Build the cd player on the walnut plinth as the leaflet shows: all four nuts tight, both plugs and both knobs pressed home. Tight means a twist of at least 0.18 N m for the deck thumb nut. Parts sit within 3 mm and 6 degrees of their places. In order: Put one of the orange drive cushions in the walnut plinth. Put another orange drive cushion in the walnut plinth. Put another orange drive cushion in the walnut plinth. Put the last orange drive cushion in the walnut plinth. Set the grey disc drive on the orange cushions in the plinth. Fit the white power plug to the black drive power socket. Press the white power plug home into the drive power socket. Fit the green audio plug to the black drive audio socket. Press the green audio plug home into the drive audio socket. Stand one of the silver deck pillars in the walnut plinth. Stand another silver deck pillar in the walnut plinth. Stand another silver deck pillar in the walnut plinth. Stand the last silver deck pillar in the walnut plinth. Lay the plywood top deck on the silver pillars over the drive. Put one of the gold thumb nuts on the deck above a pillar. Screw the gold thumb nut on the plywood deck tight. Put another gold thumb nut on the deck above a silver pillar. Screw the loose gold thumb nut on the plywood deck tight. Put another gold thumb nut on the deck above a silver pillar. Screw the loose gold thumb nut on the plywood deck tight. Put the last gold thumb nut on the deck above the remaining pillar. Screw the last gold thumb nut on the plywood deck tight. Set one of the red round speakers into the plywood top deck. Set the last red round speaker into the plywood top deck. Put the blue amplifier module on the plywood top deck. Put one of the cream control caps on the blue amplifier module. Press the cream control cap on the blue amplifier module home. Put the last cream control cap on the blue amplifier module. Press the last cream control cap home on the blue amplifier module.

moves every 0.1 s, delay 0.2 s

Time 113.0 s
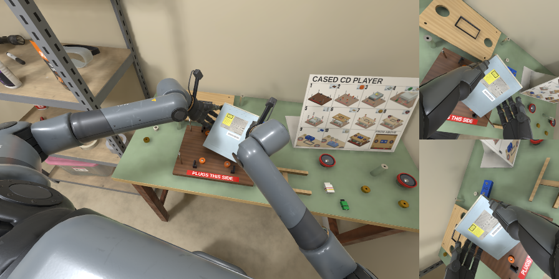C553 R520624360433534565560577521029t558603574i533644595m506654600r478645596e571618245 L513623362589538474513424436030t558397574i534355594m506345599r478355595e401579303

Rm500485514 Li498513513m500513513r501512512
R482491503504492507500m500485514 L512496488496501493500
R480488502502487507500i498487512 L510493486494497493500i498513513m500513513
R478486502500484507500 L508491485492495492500
R477486502499484508500r501489511 L507490486492494492500
R477488503498485509500e504492515 L508491488491494493500m500513512
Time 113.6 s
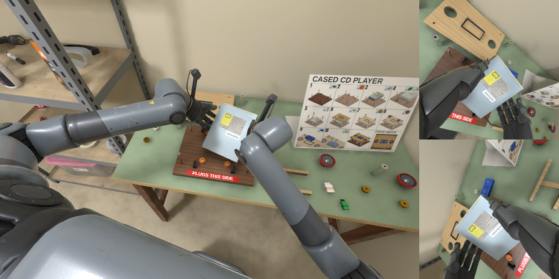C553 R519622359428536559558578523028t558603574i533643596m506653601r478644597e572618246 L511621361590538480519423439028t558397574i533357596m506347601r478356597e399579302

R477490504496486509500e503491517 L509493490490495493500
R478492506495487510500 L510495492489497493500
R478494506494488510500i498488512r501490510e501489519 L511495494488498493500
R478495506494488510500e506485520 L511496495488498493500i499512511
R479496506493490511500e503486519 L512497496488498493500
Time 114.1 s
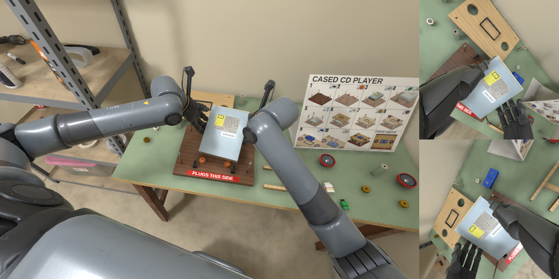C553 R515620360419540542552583521028t558603574i533642597m506653601r478644597e576613255 L507619361592539492531417454028t558397574i533358597m506347601r478356597e397577300

R479497506492491511500 L512498497488498493500
R478498506492491511500 L512499498488498493500
R478500507492492512500e492489517 L512501500488498493500i499511511
R479503507492493512500e496486518 L512503501488499493500
R480507508491495511500e497484518 L514507502487500493500
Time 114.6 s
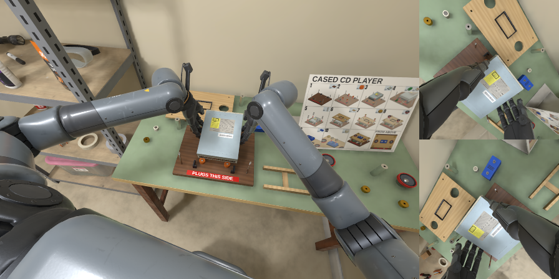C553 R513621363413543524546588509028t558603574i533642597m506653601r478644597e577604266 L505621363591541494539411475027t558397574i533358597m506347601r478356597e399576303

R482510509490497511500e496483518 L515510504487501492500
R483506507494499510500i499489511e495490512 L516507502491501491500
Re494498504 L516502498
R482495498501499509500 L516497494498501491500r501510510
Ri499490510
